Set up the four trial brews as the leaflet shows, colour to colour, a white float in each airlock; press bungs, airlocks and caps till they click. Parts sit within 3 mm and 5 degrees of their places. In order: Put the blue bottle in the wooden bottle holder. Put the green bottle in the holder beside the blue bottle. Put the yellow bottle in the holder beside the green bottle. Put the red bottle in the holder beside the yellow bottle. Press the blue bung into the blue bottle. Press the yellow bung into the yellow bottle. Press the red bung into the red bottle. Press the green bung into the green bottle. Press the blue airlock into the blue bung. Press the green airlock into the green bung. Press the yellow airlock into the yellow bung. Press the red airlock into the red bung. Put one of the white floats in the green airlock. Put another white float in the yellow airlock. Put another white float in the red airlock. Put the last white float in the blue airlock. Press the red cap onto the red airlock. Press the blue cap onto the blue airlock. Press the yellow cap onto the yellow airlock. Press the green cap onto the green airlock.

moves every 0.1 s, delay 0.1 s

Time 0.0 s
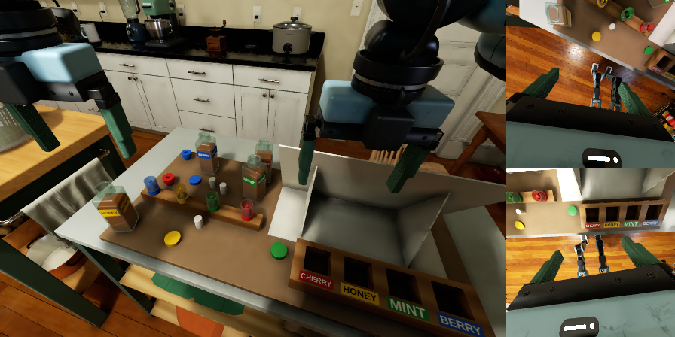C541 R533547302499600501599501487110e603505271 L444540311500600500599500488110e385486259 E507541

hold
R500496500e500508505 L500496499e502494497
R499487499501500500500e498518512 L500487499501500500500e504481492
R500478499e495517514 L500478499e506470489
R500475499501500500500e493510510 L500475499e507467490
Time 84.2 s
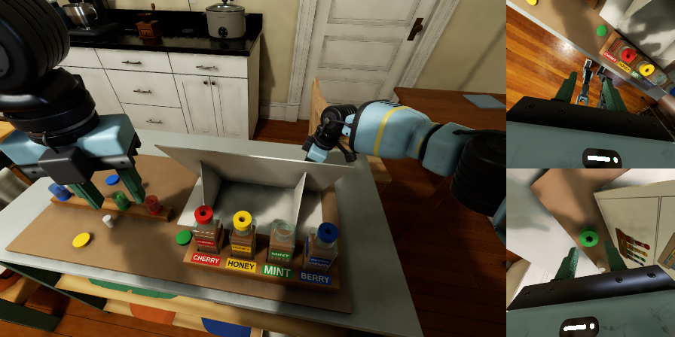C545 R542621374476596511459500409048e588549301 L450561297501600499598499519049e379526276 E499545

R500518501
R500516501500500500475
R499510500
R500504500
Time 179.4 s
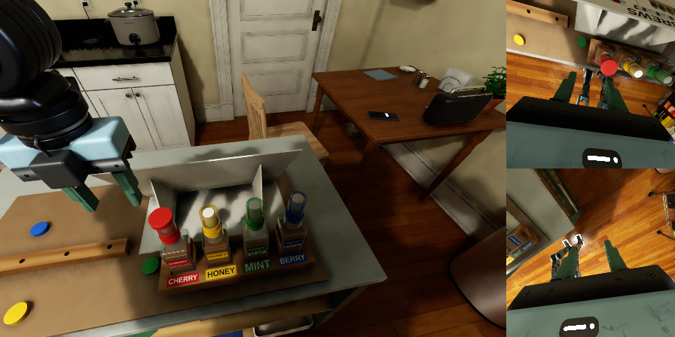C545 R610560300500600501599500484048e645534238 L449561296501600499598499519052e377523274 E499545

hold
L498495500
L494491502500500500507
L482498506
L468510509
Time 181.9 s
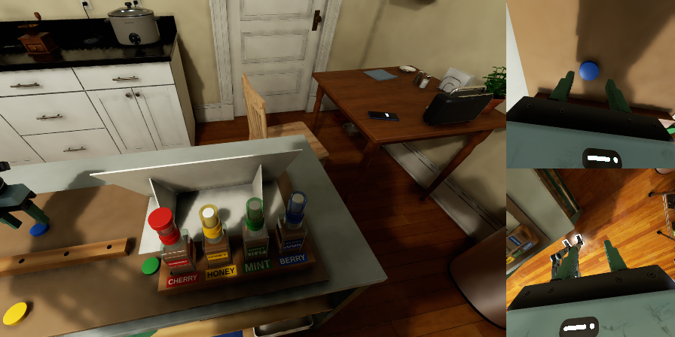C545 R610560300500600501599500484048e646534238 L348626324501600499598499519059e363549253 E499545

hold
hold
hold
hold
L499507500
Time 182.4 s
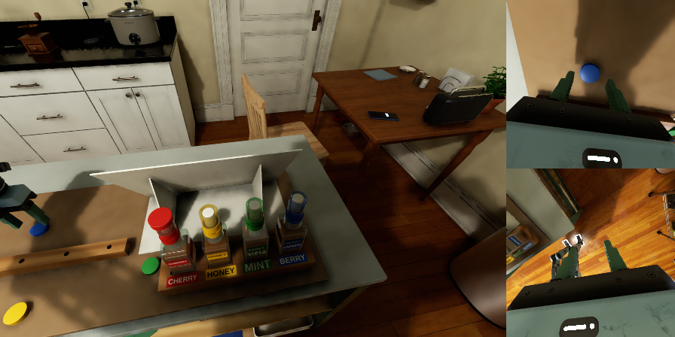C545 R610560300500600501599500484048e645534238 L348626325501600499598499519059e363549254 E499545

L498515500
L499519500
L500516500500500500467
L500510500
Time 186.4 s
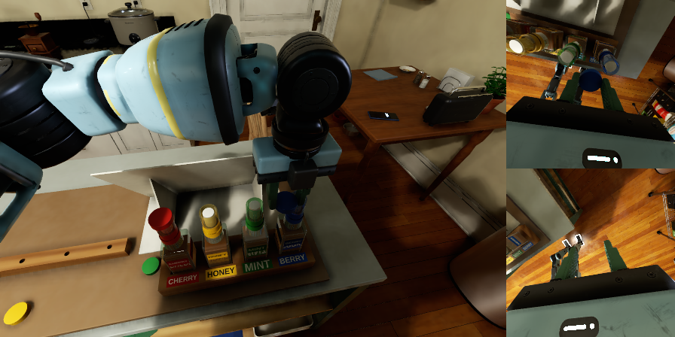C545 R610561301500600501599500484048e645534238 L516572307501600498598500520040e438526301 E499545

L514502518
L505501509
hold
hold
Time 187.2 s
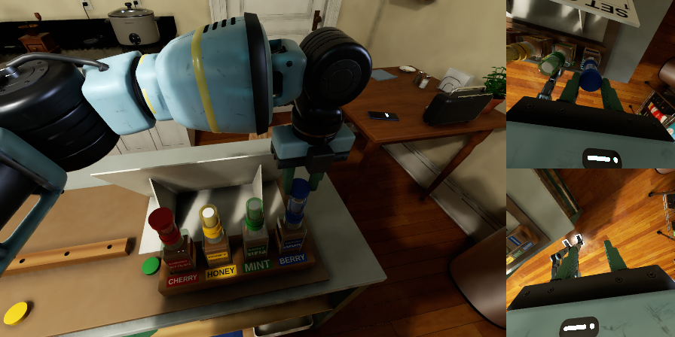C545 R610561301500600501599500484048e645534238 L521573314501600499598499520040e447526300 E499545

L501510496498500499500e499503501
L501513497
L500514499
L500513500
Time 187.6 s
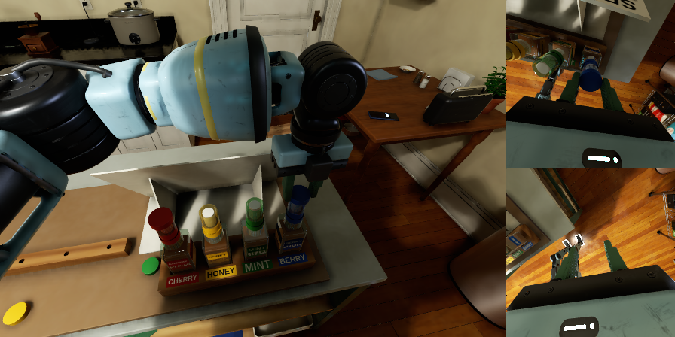C545 R610560300500600501599500484048e645534238 L522577313502600497598499520040e446527301 E499545

L500512500
L500511500
L500511501
hold
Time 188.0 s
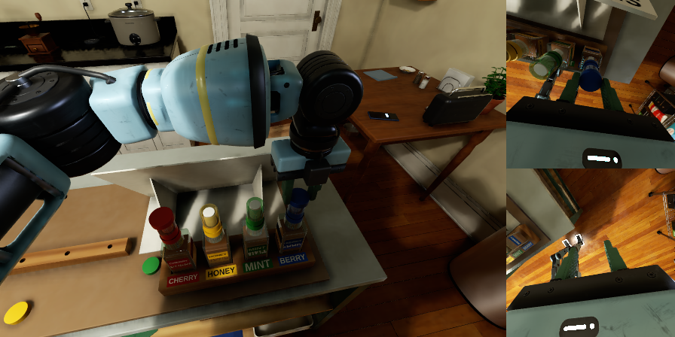C545 R610560301500600501599500484048e646534238 L522579313502600498598498520040e446529301 E499545

hold
L500506501
L500501501499500500512
L500500501
L500499500
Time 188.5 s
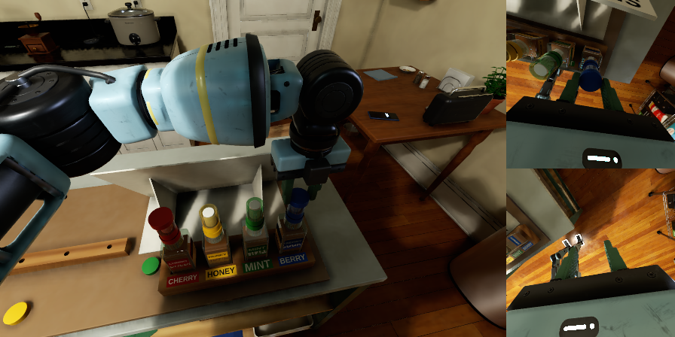C545 R610560300500600501599500484048e646534238 L522579313502600497598499520044e446529301 E499545

L500497500
L500495500
L500490500
L498485500500500500507
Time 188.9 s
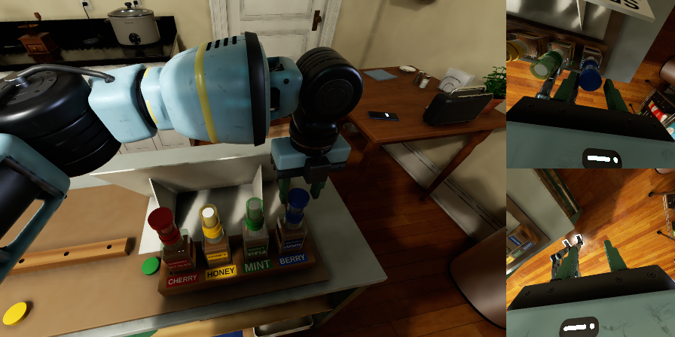C545 R610560300500600501599501484048e646534238 L522578313502600497598499520052e446529301 E499545

L486484500
L470486501
L453493503e455494499
L441501503
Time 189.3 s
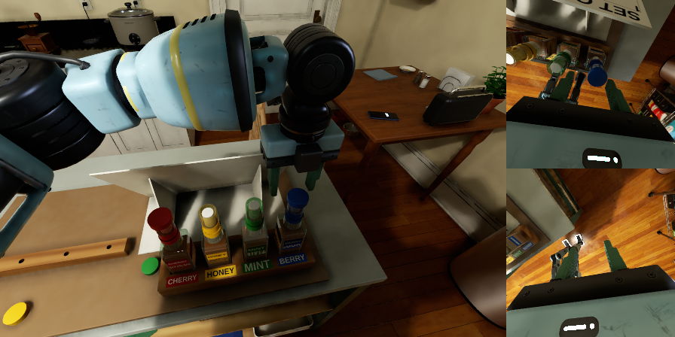C545 R610560300500600501599501484048e645534238 L515571313502600497598499520059e440526301 E499545

L435505503
L434507503499501501500
L435507503
L435508502
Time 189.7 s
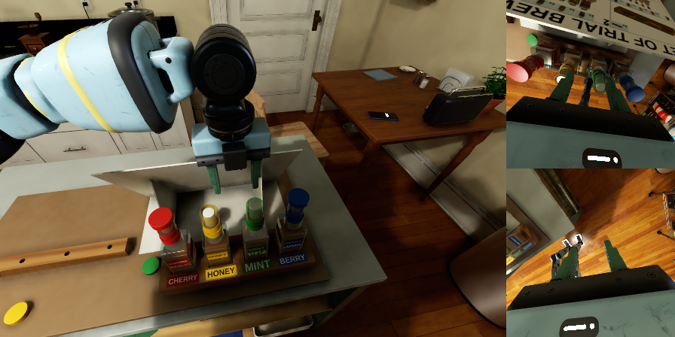C545 R610561301500600501599501484048e646534238 L489573314502600497598498520059e414528298 E499545

L435508501e444507473
L435508499500500500500e446506468
L436509495e449508464
L436512492e452511460
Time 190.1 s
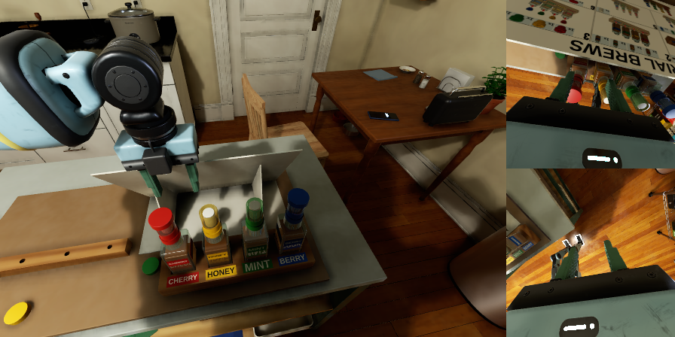C545 R610560301500600501599501484048e646534238 L460576314502600498598498520059e389531286 E499545

L437513489e456510456
L438514486e461510453
L439515482e464509448
L441517479
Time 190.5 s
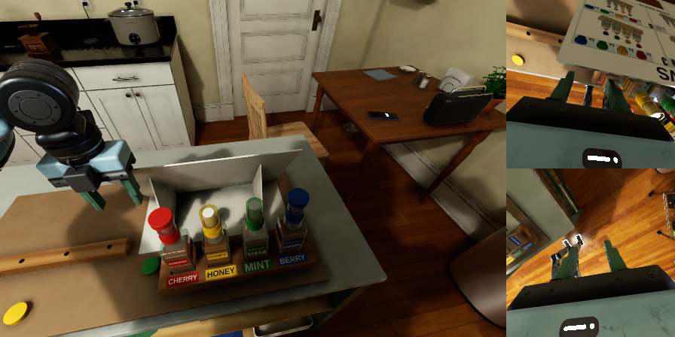C545 R610560301500600501599501484048e646534238 L432582309502600498598498520059e370536266 E499545

L443519475
L445519472500501500500
L447520469
L449521467
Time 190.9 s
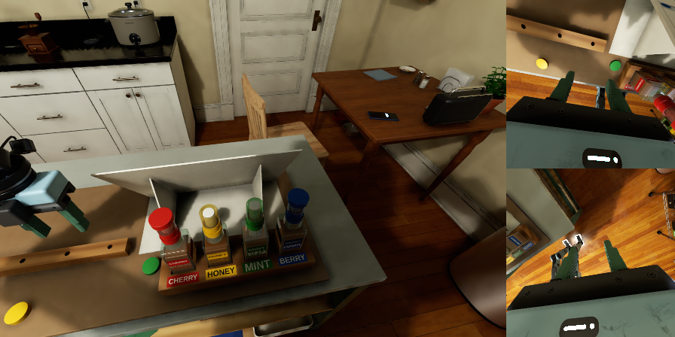C545 R610561301500600501599501484048e646535238 L407590298502600498598498519059e357540241 E499545

L450525467
L452529468
L457537471e501502455
L462543475500500500500
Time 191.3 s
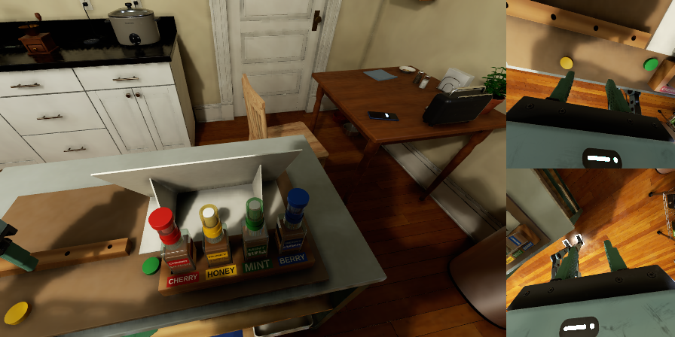C545 R610561301500600501599501484048e646535238 L385601284502600498598499519059e354540215 E499545

L473547483
L483547489
L492537495
L498523498
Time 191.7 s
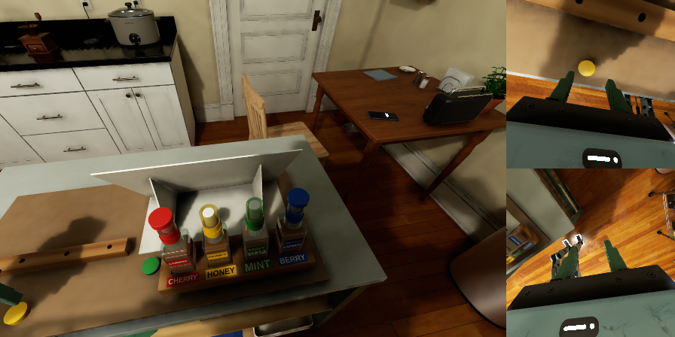C545 R610560300500600501599501484048e646534238 L373620275502600498598499519059e355540206 E499545

L500510500
hold
hold
hold
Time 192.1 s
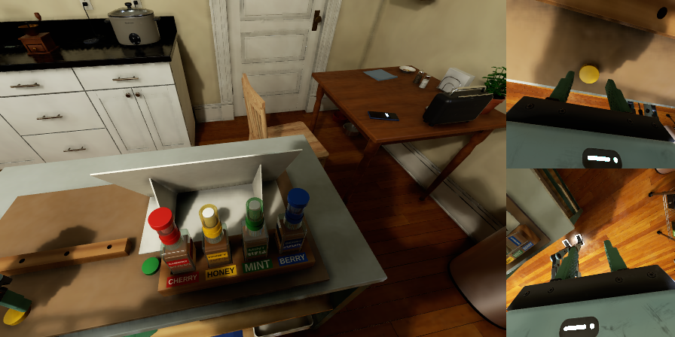C545 R610560300500600501599500484048e645534238 L372627275501600498598499519059e355540208 E499545

L499507499
L498514498
L499517499
L500516499500500500467
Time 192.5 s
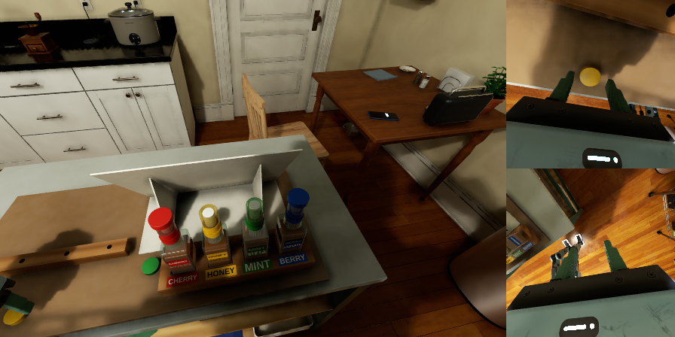C545 R610560300500600501599500484048e645534238 L371630274501600498598499519059e355540209 E499545

L499510499
L500504500
hold
hold
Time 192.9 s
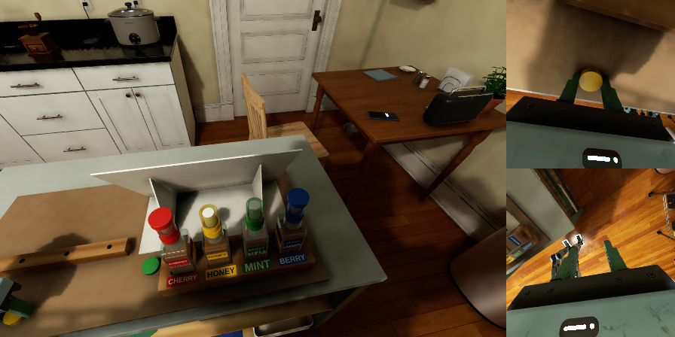C545 R610560300500600501599500484048e645534238 L371634274501600498598499519040e355541211 E499545

hold
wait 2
L500493500
L502484501
L508470504
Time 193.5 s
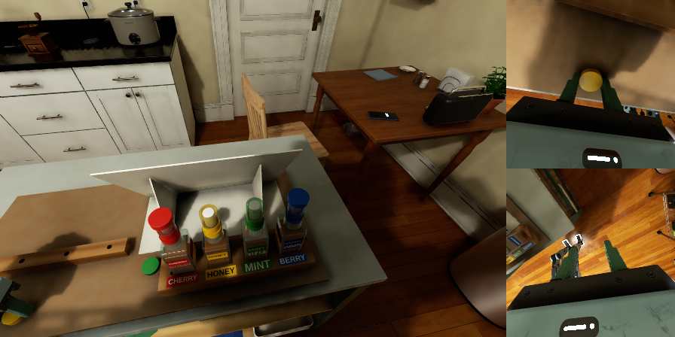C545 R610560300500600501599500484048e646534238 L372632274501600498598499519040e355541210 E499545

L517460507
L530457513
L542460518
L548464521
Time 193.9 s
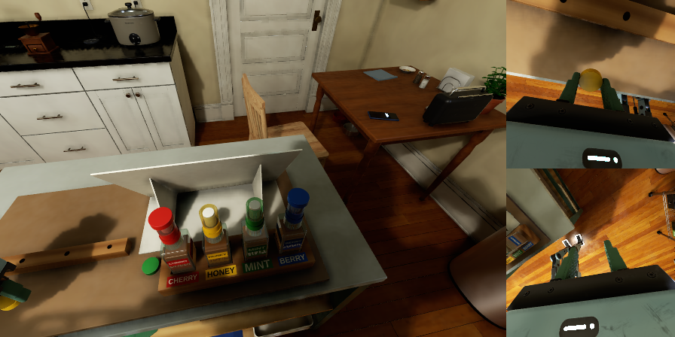C545 R610560300500600501599500484048e645534238 L381615279501600499598499519040e355540210 E499545

L550465522
L550466521500500500500
L551467521e505499552
L551467521e511494557
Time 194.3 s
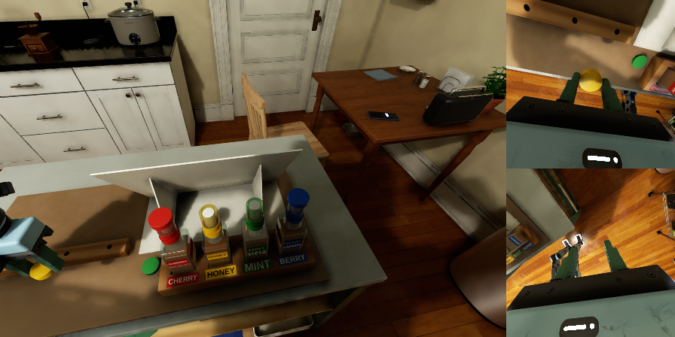C545 R610560300500600501599500484048e646534238 L403600288501600498598499519040e355541226 E499545

L551467521500499500500
L551468521
L552468520
L553469519500500500500
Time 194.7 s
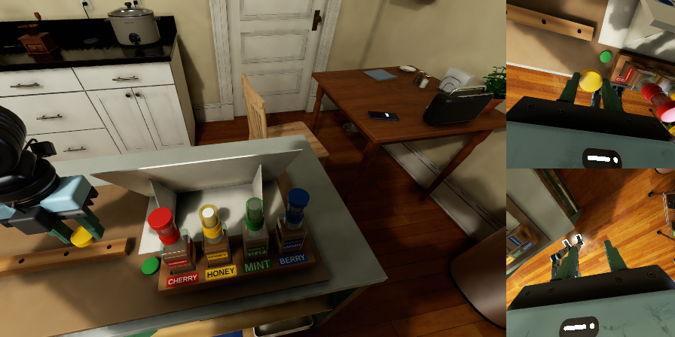C545 R610560300500600501599500484048e645534238 L426585297501600498598499520040e361538252 E499545

L554469518e535481551
L555471515e541478547
L556473512
L558478507
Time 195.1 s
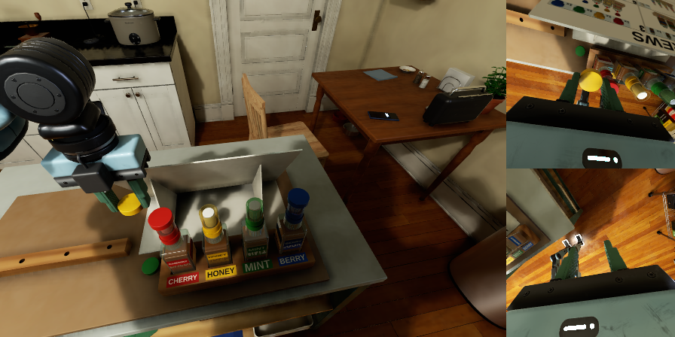C545 R610560300500600501599500484048e645534238 L450572305501600498598499520040e377530275 E499545

L559484501501500500500
L555497495
L547508492e537495520
L529514494
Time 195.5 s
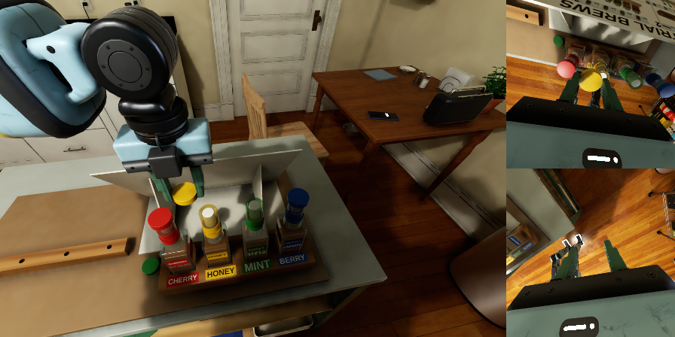C545 R610560300500600501599500484048e645534238 L474568305501600498598500520040e398524290 E499545

L512514498
L502510499
hold
L500500500
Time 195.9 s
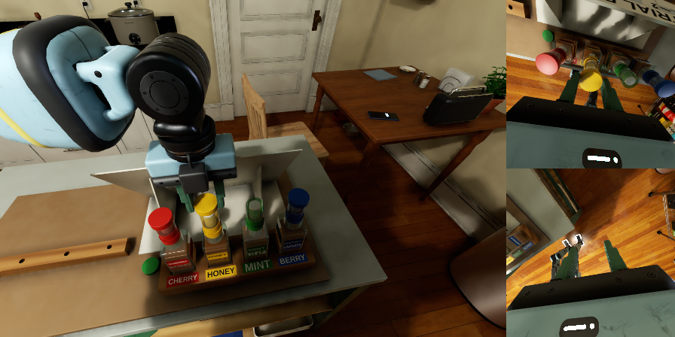C545 R610560300500600501599500484048e646534238 L480573304501600498598499520040e404525293 E499545

hold
L500501500
L500506501
L500511501499500499500
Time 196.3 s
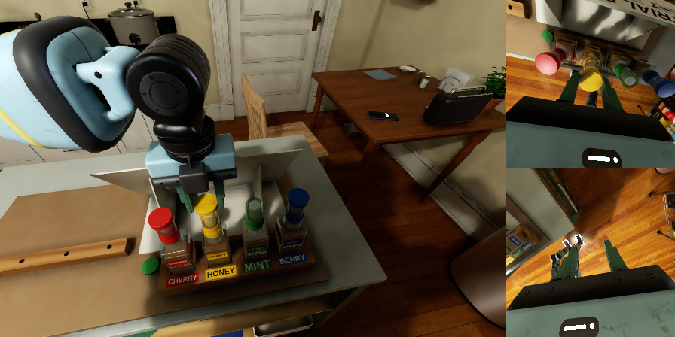C545 R610560300500600501599501484048e645534238 L480573304501600498598499520040e404525293 E499545

L500514501
L500514501
L500514500
L500512500
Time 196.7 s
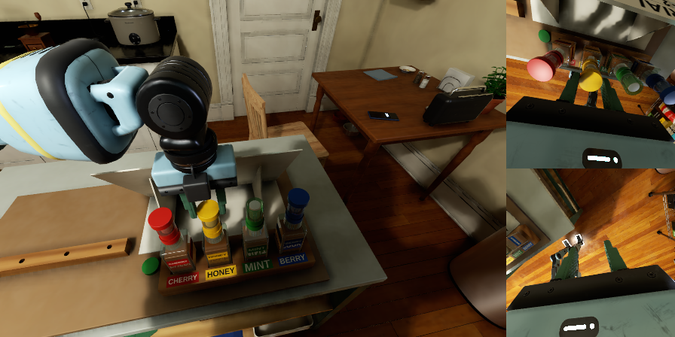C545 R610560300500600501599500484048e646534238 L480579304502600497598499520040e404528294 E499545

L500510500
hold
hold
hold
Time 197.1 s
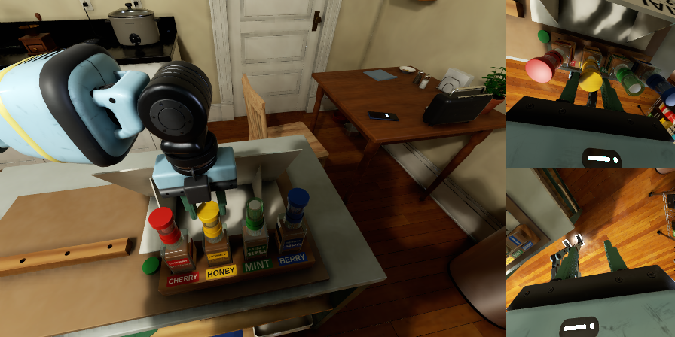C545 R610561301500600501599500484048e646535238 L480579304502600498598499520040e404529294 E499545

L500505500
L500501500499500500512
L500499500
hold
L501497500
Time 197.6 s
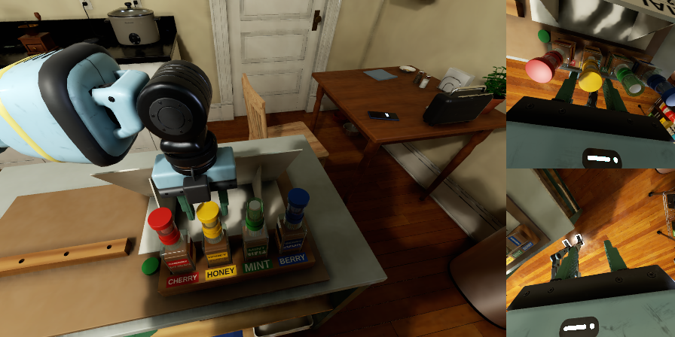C545 R610560300500600501599500484048e645534238 L480579304502600497598499520052e404529294 E499545

L500495500
L500491500
L499487500
L493484497
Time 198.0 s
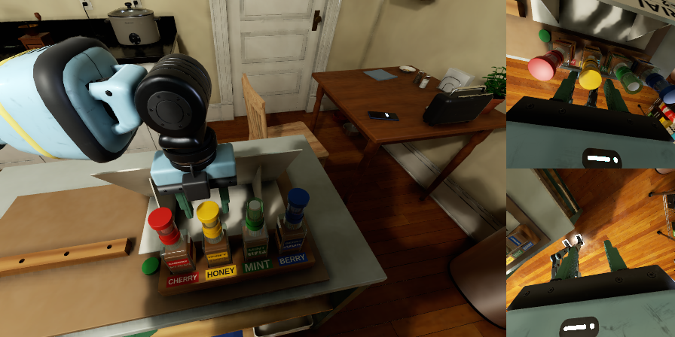C545 R610560300500600501599500484048e645534238 L480577304502600497598499520052e404528294 E499545

L484484493500502500500
L475488489500511500500
L467493487500519500500
L456498483500525500500e460502474
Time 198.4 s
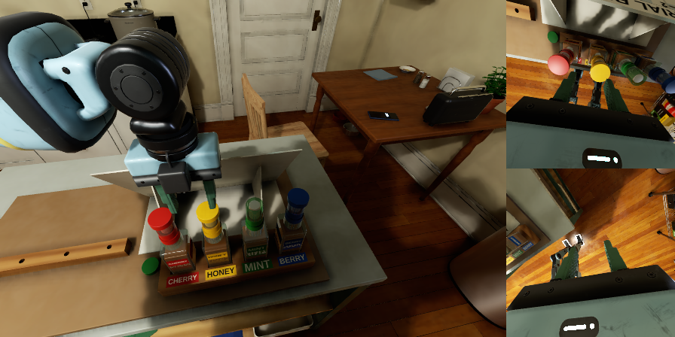C545 R610560300500600501599501484048e645534238 L473570301502600497599498513052e398526290 E499545

L448500481501527500500e454506466
L451502485501526500500e459511466
L458505491500523500500e466511468
L463509502500520501500
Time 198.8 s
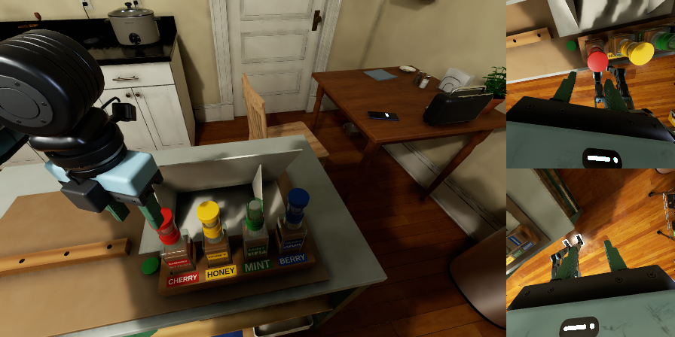C545 R610560300500600501599501484048e646534238 L453570294502600499597498474052e380529277 E499545

L466517510500518501500
L474531513500515500500
L483545512500512500500
L490555508500507500500
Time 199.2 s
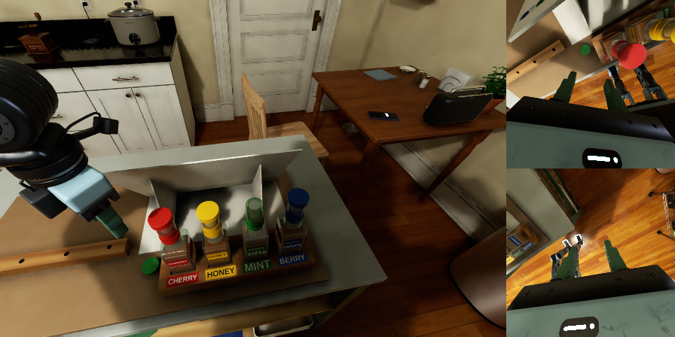C545 R610560300500600501599501484048e645534238 L439578297502600499586498449052e369536266 E499545

L495560505
L498561502e499522497
L500560501e501521499
L501555501e502521500
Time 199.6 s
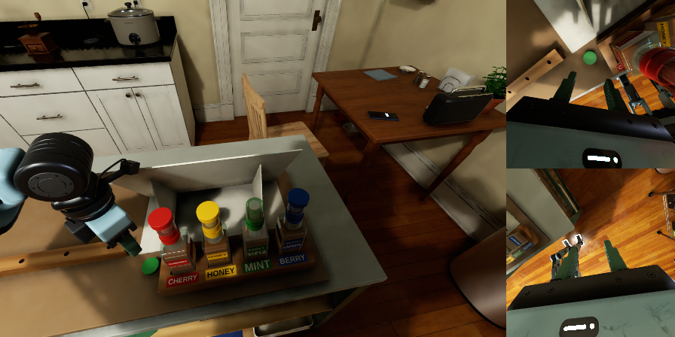C545 R610560300500600501599501484048e645534238 L436603299501600498583498444052e368546264 E499545

L501547500e504519501
L501534500e503513501
L500521500
L500509500
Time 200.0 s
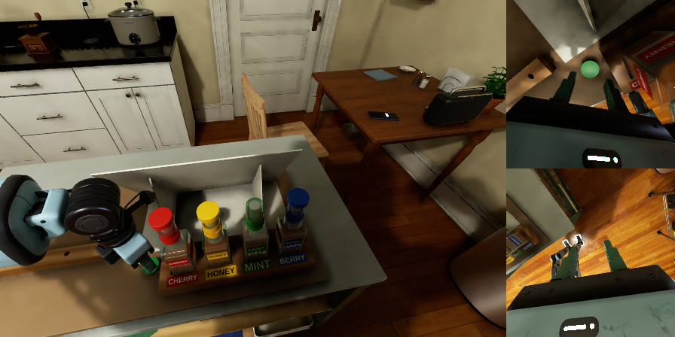C545 R610560301500600501599500484048e646534238 L436624299501600499583498444052e369554264 E499545

hold
hold
hold
L500500500
L500504500
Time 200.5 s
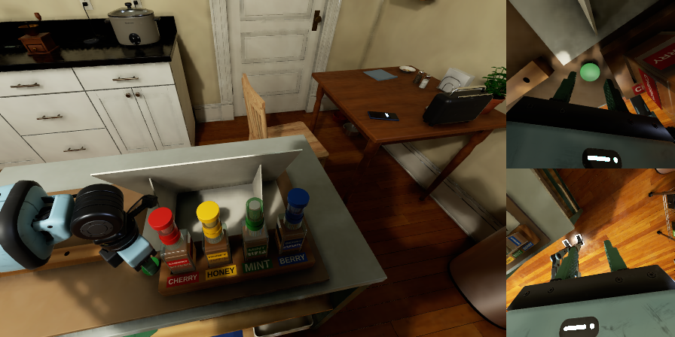C545 R610560301500600501599500484048e645534238 L436626299501600499583499444052e369555264 E499545

L498512500
L498517501
L499519500
L500515500500500500474
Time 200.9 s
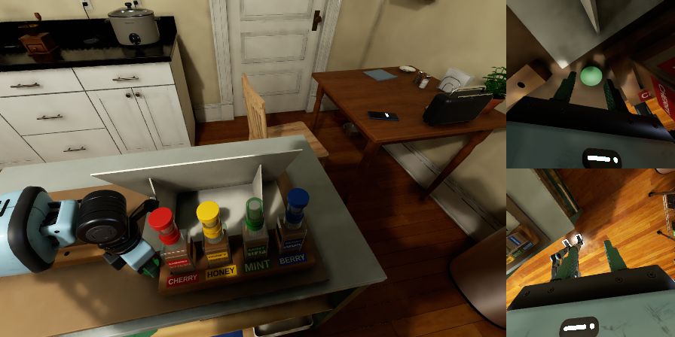C545 R610560301500600501599500484048e645534238 L435632299501600499583498444052e370557264 E499545

L500507500
L500502500
hold
hold
hold
